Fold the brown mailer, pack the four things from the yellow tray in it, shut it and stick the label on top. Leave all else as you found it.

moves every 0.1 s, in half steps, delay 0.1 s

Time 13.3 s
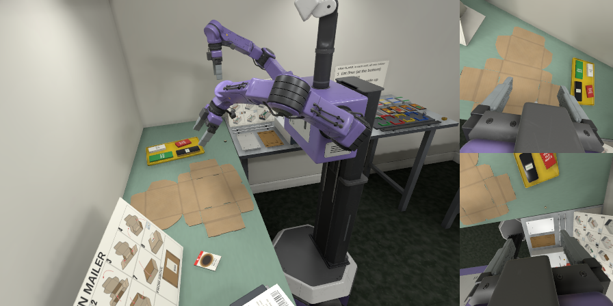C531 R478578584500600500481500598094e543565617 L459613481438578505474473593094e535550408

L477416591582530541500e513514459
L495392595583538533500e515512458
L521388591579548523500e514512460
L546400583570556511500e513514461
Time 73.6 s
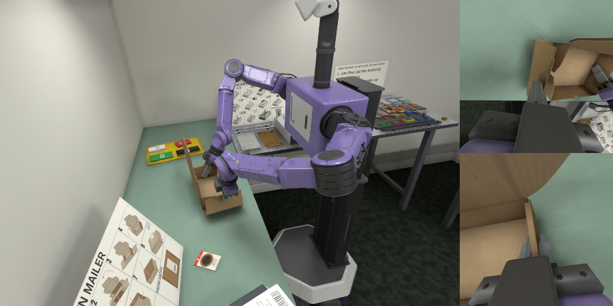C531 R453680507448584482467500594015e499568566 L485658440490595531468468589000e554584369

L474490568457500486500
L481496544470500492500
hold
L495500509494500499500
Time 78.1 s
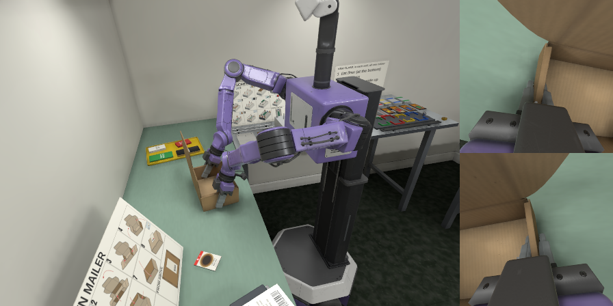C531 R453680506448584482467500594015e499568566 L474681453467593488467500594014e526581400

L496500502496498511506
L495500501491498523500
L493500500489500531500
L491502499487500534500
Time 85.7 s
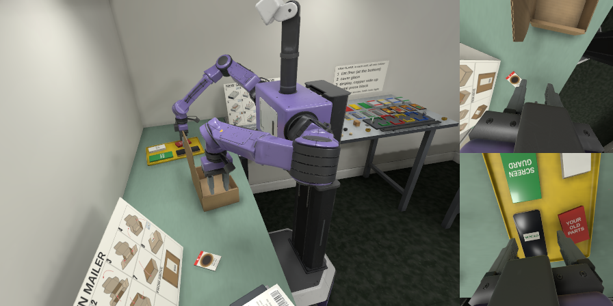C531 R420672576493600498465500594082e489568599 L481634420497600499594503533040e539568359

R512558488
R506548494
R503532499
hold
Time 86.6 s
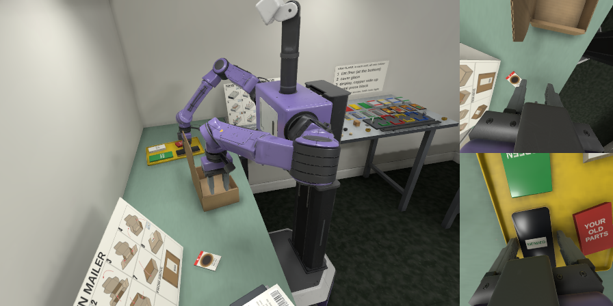C531 R422682574492600497465500594082e485572597 L482634420497600499594503533040e539568359

R500500500500500500497
hold
R500500500500500500497
hold
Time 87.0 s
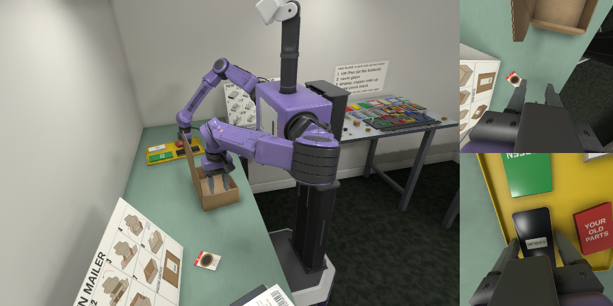C531 R422682574492600497465500594076e485572597 L482634420497600499594503533040e539568359

R500500500500500500497
hold
R500500500500500500497
hold
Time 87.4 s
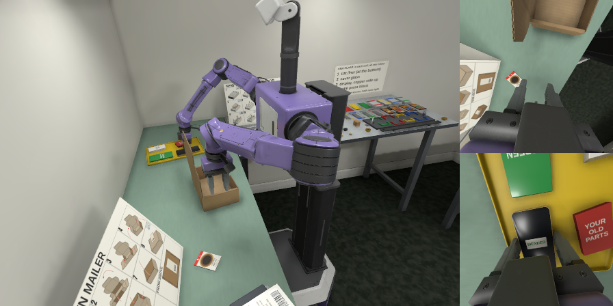C531 R422682574492600497465500594070e485572597 L482634420497600499594503533040e539568359

R500500500500500500497
hold
R500488500
R500468500e517488510
R506438494500498500500e530476516
R517412482500492500500e544464519
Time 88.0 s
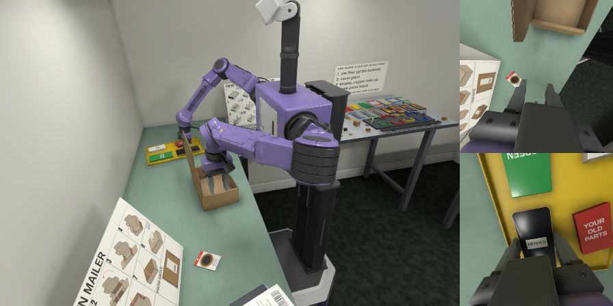C531 R422681574492600497465500593068e486571598 L481634420497600499594503533040e539568359

R532406465500480500500e551460520
R549422448500464500500e547466518
R563444433500450500500e543478518
R573460423501442498500
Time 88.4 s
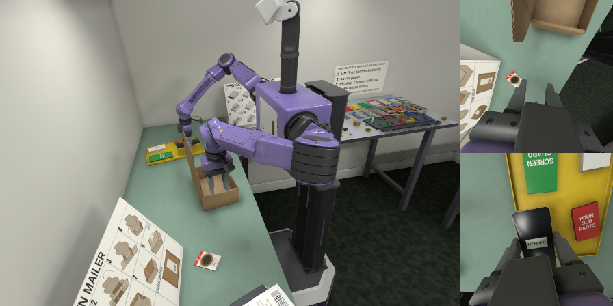C531 R426668570492600496456500590068e493565601 L482634420497600499594503533040e539568359

R580468415501438498500
R582470411501436498500e521482503
R584472405500436500500e515486502
R580472399498436499500e503488495
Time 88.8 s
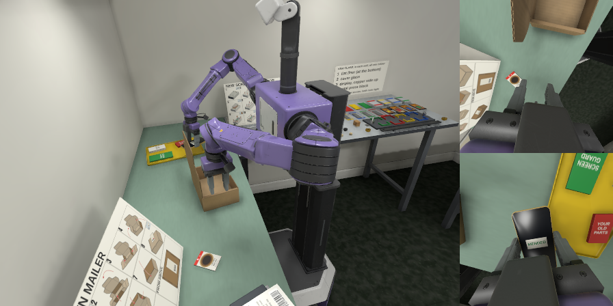C531 R438662557494600495430499571068e498562602 L481634420497600499594503533040e539568359

R577476390498438499500e485486482
R570480377498438499500e463480464
R565486366500440500500e441474442
R555492359500442500500e425470423
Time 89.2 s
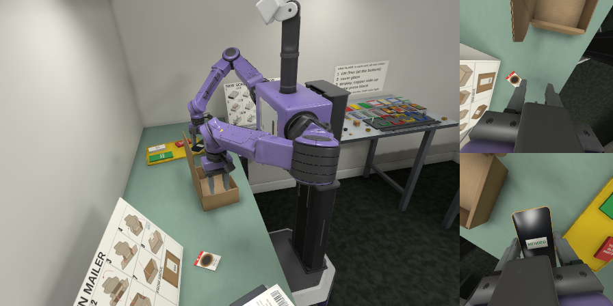C531 R449658543496600493412499547068e497559600 L482634420497600499594503533040e539568359

R551496354498444499500e418470403
R547498349497446498500e416476390
R545500348497446498500e420482379
R546500346497446498500e426490373
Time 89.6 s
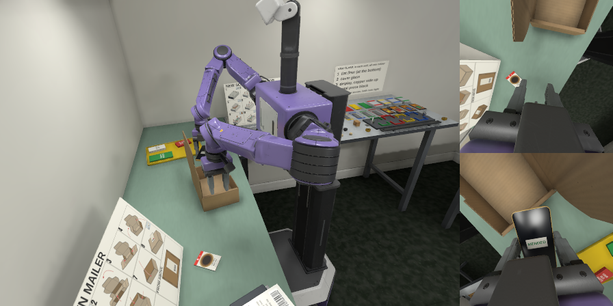C531 R458657518498600493401499513068e485554586 L481634420497600499594503533040e539568359

R545500348498446499500e433500373
R545500348498448499500
R541520364498454499500
R532554391497464498500
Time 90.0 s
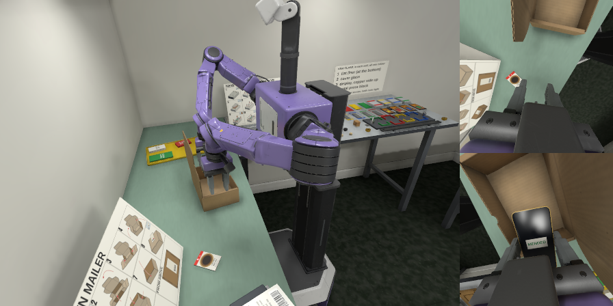C531 R464657498501600493401500487068e474552565 L481634420497600499594503533040e539568359

R523590425497476498500e454556405
R513614459e457568424
R506610482e466566443
R503590495
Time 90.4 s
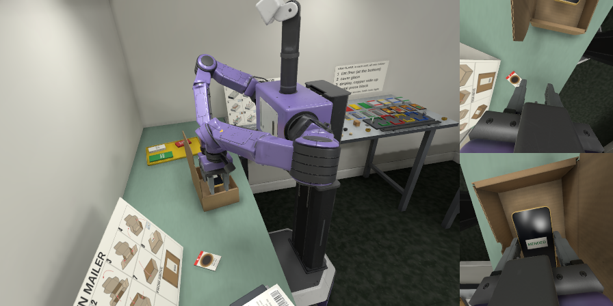C531 R469668481503600493406501467068e466559549 L482634420497600499594503533040e539568359

R501564498
R501544498
R500530500
hold
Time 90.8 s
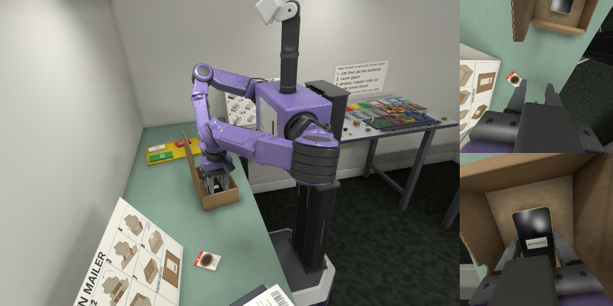C531 R469681480503600492406500466068e463566543 L481634420497600499594503533040e539568359

hold
hold
R500502500
hold
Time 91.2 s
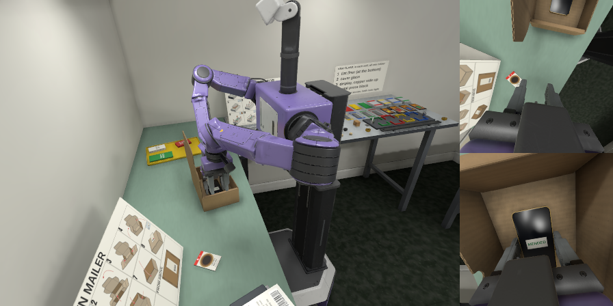C531 R469683480503600492406500466068e463567542 L482634420497600499594503533040e539568359

R500502500500500500516
hold
hold
hold
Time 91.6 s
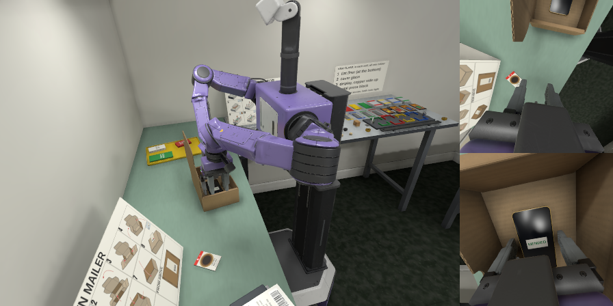C531 R470683480503600492406500466084e463567542 L482634420497600499594503533040e539568359

R500500500
R500482500
R500458500
R500418500e518456536
R501390503e526444550
R495380516500506500500e534438569
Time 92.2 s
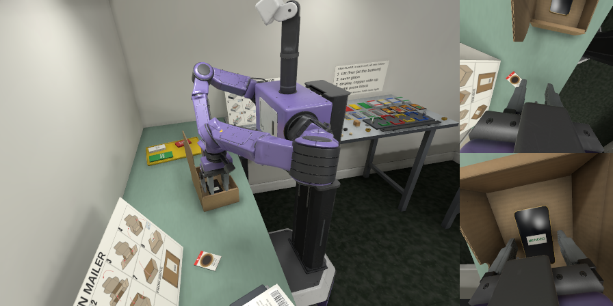C531 R469677480503600492406500467084e464564544 L481634420497600499594503533040e539568359

R489392538500514500500
R478424573501528498500
R469456605501542498500
R462480628501552498500e550484620
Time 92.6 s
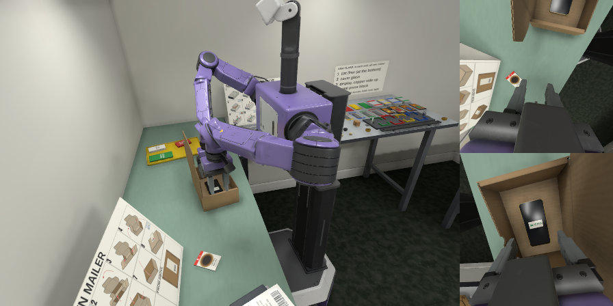C531 R468660485502600491404500473084e470554556 L482634420497600499594503533040e539568359

R457492640500556500500e556496626
R457496644500558500500e563506625
R457498644500558500500e569512619
R454500642501558498500e571518609
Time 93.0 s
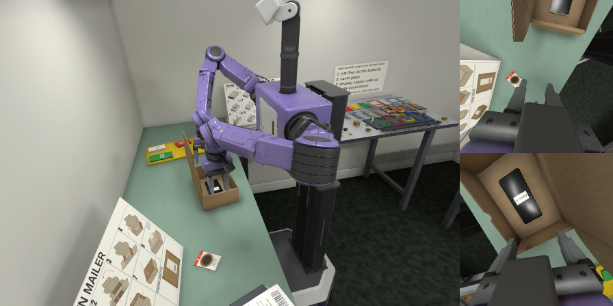C531 R461657506500600491400500501084e479553576 L481634420497600499594503533040e539568359

R444504639503560499500e567524595
R428508630503560499500
R413510620503560499500
R394514605503556499500
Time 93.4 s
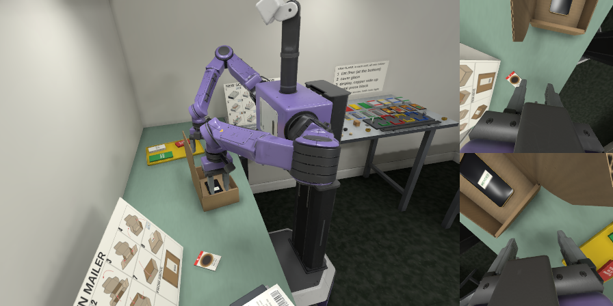C531 R454657525497600491404500529084e489556592 L482634420497600499594503533040e539568359

R379516591503554499500e486522504
R368518578502552501500
R363520568502550501500
R360520561502548501500
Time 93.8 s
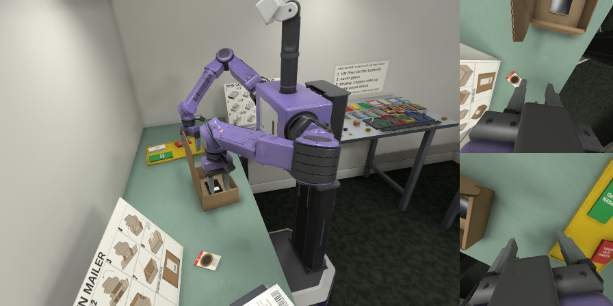C531 R434659542496600493420501560084e489560594 L482634420497600499594503533040e539568359

R359520559502548501500
R358520556501548503500
R358520556501546503500e434550447
R359520554501546503500
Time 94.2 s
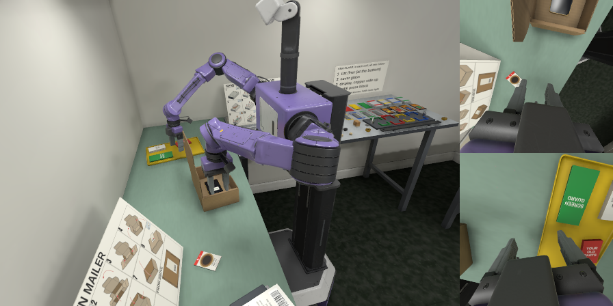C531 R412663552494600495438501579084e479563587 L482634420497600499594503533040e539568359

R366520554501544503500
R386516544501538503500
R411512533501530503500
R444508520
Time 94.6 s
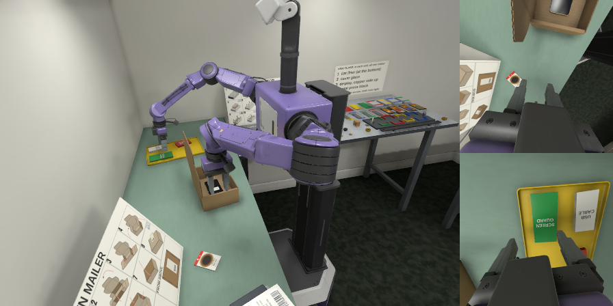C531 R391666560493600497459500591084e469573577 L481634420497600499594503533040e539568359

R471504511499510502500
hold
hold
hold
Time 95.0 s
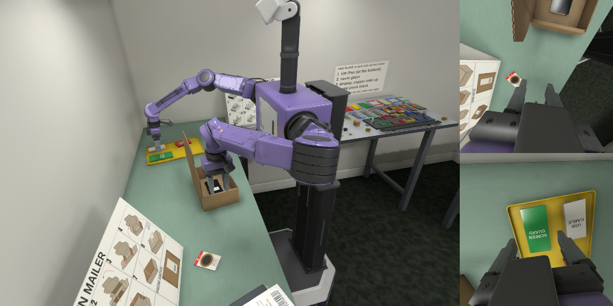C531 R384666563492600497467500594084e465579572 L481634420497600499594503533040e539568359

hold
R498522499
R496544500502502501500
R496562500
R495570501
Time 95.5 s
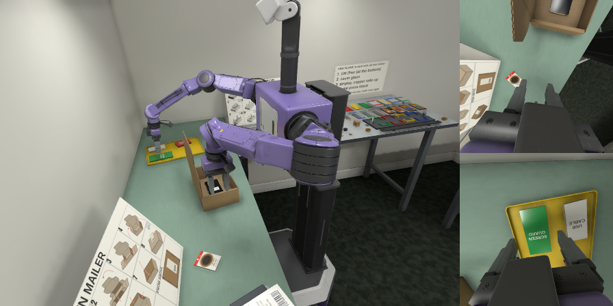C531 R384669563492600497467500594084e465581572 L482634420497600499594503533040e539568359

R495568501
R497560501
R500540500
hold
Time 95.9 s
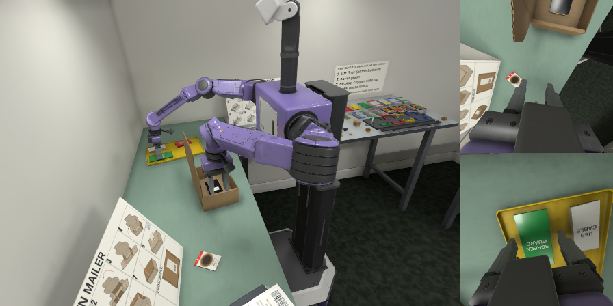C531 R383680563492600498468499595084e463588568 L481634420497600499594503533040e539568359

hold
hold
hold
R500500500500500500497
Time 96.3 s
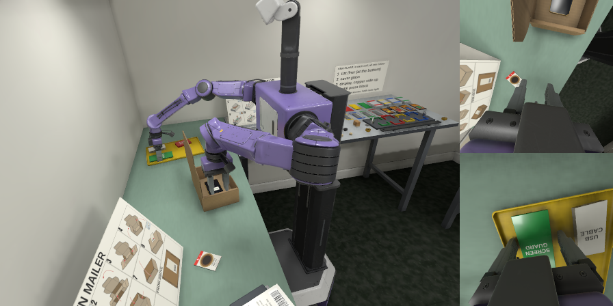C531 R383682563492600498468499595084e462590568 L482634420497600499594503533040e539568359

hold
R500500500500500500497
hold
R500500500500500500497
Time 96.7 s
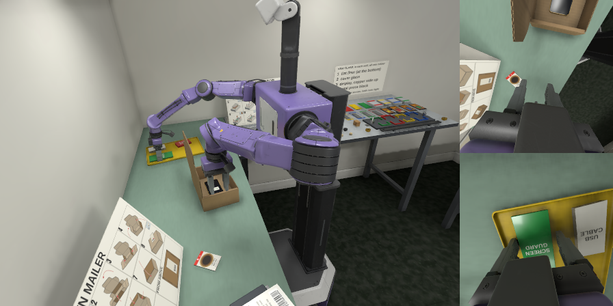C531 R383682563492600498468499595079e462590568 L481634420497600499594503533040e539568359

hold
R500500500500500500497
hold
R500500500500500500497
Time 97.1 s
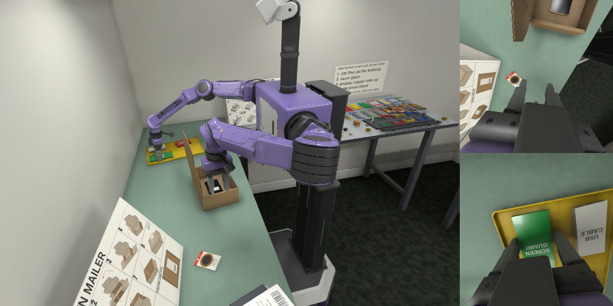C531 R383682563492600498468499595073e462590568 L482634420497600499594503533040e539568359

hold
R500500500500500500497
hold
R500500500500500500497
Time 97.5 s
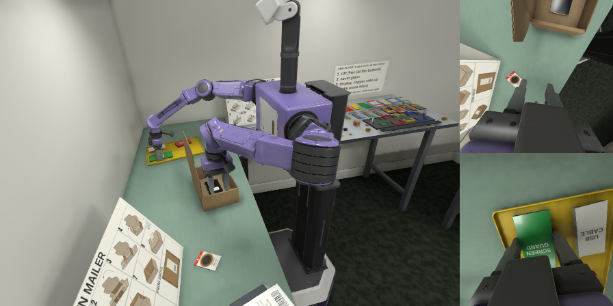C531 R383682563492600498468500595066e462590568 L482634420497600499594503533040e539568359

hold
R500500500500500500497
hold
R500490500
R500472500
R508444498500500500497
R525416494e525424540
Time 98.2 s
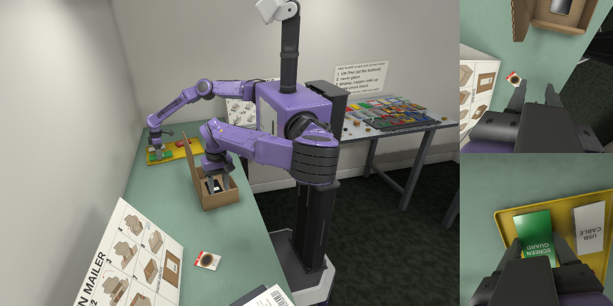C531 R383680563492600498467500595065e463589568 L481634420497600499594503533040e539568359

R550410485500492500500
R579426477500476500500
R604448469500460500500
R624466464500454500500
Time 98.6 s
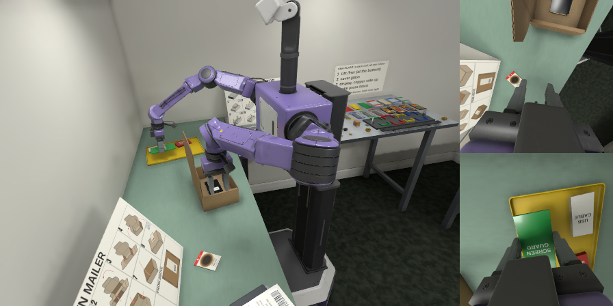C531 R391668561491600497461499592065e467576575 L482634420497600499594503533040e539568359

R635474459498452499500e573442573
R641478458499452497500e575454570
R642480456499452497500e574464564
R642480456501452498500e574472560
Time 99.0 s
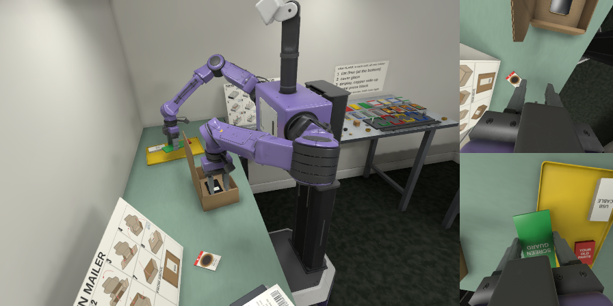C531 R412663555492600495439499579065e479565587 L481634420497600499594503533040e539568359

R642480456501452498500e571480556
R641480453501452498500
R636482443499450497500
R628484429499448497500
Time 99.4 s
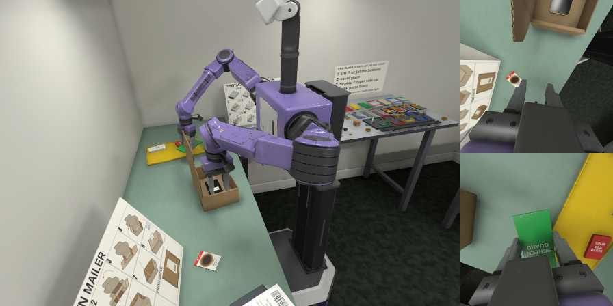C531 R431660549493600494423499563065e490561596 L481634420497600499594503533040e539568359

R614486412499446497500e513484498
R599488396501446498500e485480475
R581492383501446498500e458476450
R563496373501446498500e437472426
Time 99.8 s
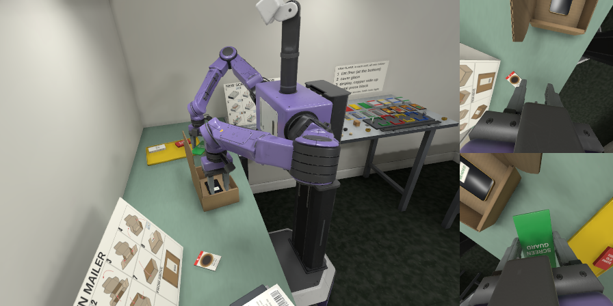C531 R451657534496600492407499535065e494558597 L482634420497600499594503533040e539568359

R554500365498448499500e426474405
R545502360498448499500e422480392
R545502357498448499500e426486385
R543502356498448499500e432494379
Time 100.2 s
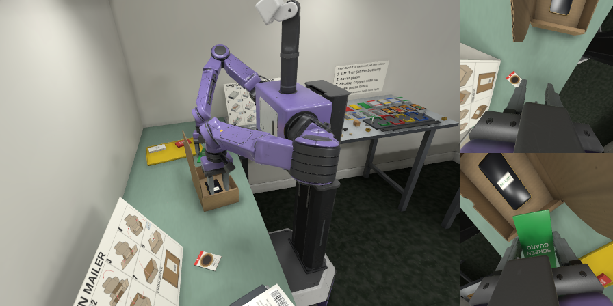C531 R460657513498600493400499508065e483553584 L481634420497600499594503533040e539568359

R544502354498448499500e439502378
R543502356498446499500e446510378
R538522372498454499500
R529554399498464499500
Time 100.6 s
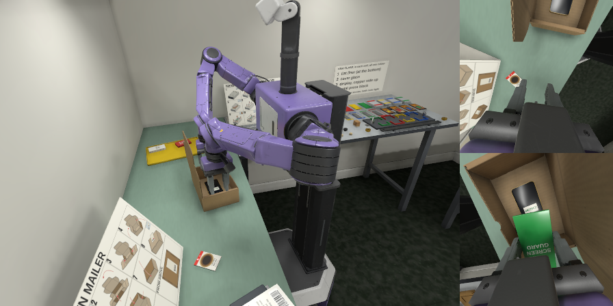C531 R466658491501600493402499479065e473552564 L482634420497600499594503533040e539568359

R521586433497478498500
R512604463e462562431
R506600485e469560450
R503580495e477550463
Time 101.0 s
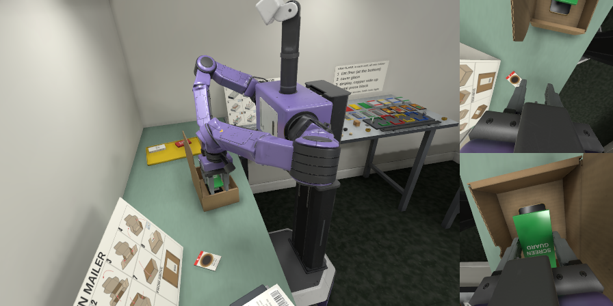C531 R469670480503600493406500467065e467558548 L482634420497600499594503533040e539568359

R501558498e485534475
R501540498e491524481
R501528498e493518489
hold
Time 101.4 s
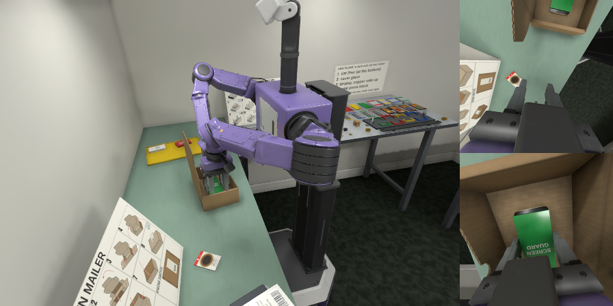C531 R469680480503600492406500467065e464565543 L481634420497600499594503533040e539568359

hold
R500506500
hold
hold
R500506500500500500512
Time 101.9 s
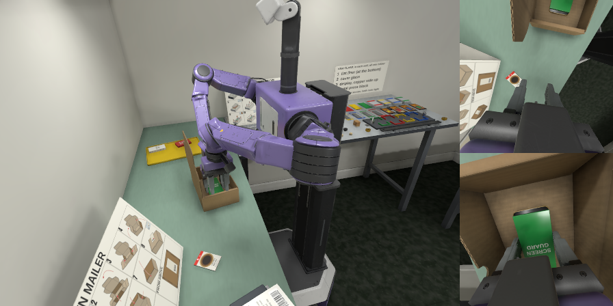C531 R469680480503600492406500467065e463566543 L482634420497600499594503533040e539568359

hold
hold
hold
R502496501
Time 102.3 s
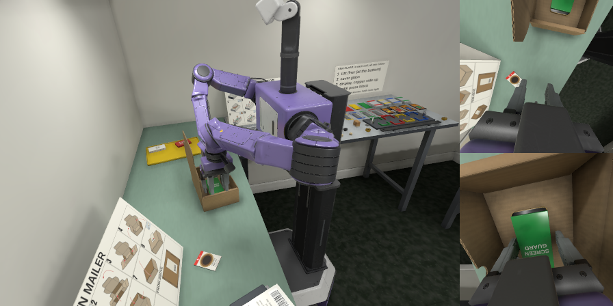C531 R469681480503600492406500467076e463566543 L482634420497600499594503533040e539568359

R500472500
R500436500
R500400500e526444543
R495386516500504500500e532438563
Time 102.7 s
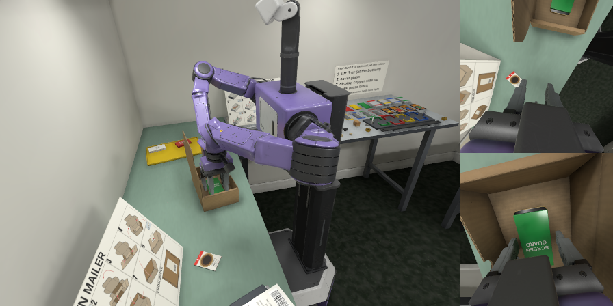C531 R469675480503600492406500467077e464564544 L481634420497600499594503533040e539568359

R487394546500514500500e540442586
R477422582500526500500e544454603
R466454612500538500500e548472619
R461478633501546498500e551488627
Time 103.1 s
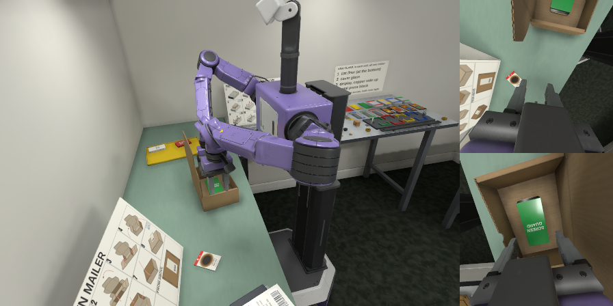C531 R467660487501600491403499475077e470554556 L482634420497600499594503533040e539568359

R460490643501550498500e558500629
R459496645501550498500e564508628
R458498647500550500500e572518621
R456500646502550501500e576526615
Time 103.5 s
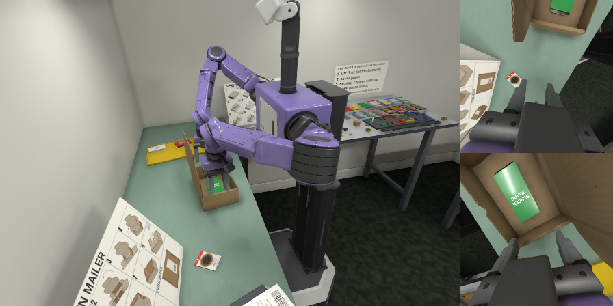C531 R460657510499600491400499502077e479553577 L481634420497600499594503533040e539568359

R452502646503548499500e578532604
R445506641503548499500e573538589
R437510639501546498500e565540575
R430514635501546498500e552538558
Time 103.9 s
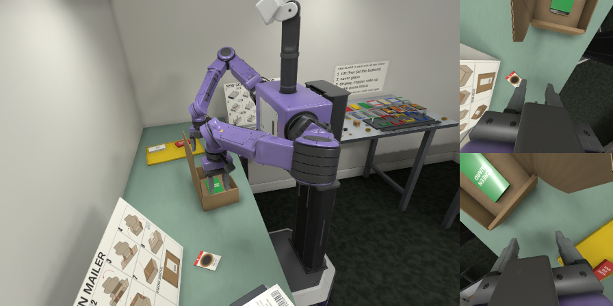C531 R453657530497600491403499525077e491558595 L482634420497600499594503533040e539568359

R423516631503544499500e536534542
R417518630503542499500e522532529
R412518627502540501500e509528517
R410518626502540501500e498528511
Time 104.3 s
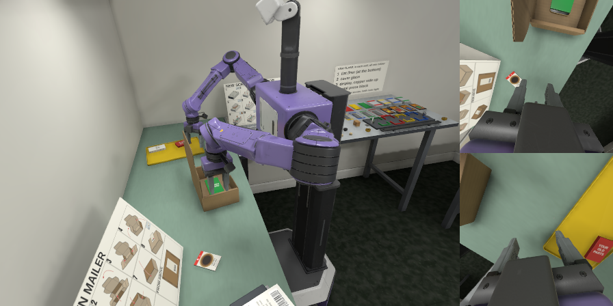C531 R439660552496600492413500550077e498564603 L482634420497600499594503533040e539568359

R408520625502540501500e488528505
R408520625502540501500e476528497
R407520626502540501500
R408520625502538501500
